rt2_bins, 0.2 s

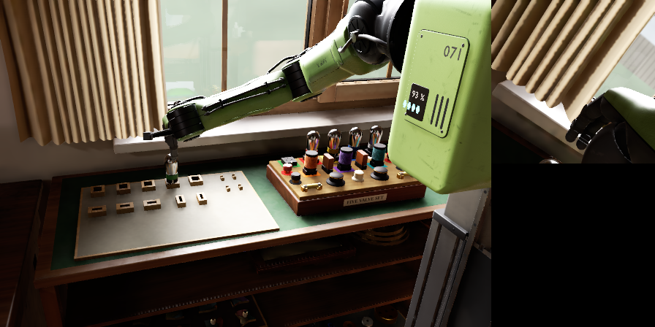R 333 -647 134, -3 -43 -90, -3 -90 43, 48, tips 15 15 124, 23 78 126, 6 78 125, -10 41 66. Base. Camera 478 375 569, -29 -86 -43, -95 31 3

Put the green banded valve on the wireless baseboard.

0 128 126 124 128 128 129 127 128 128 128 128 128 128 128 128 128 128 128 128 128 128 128
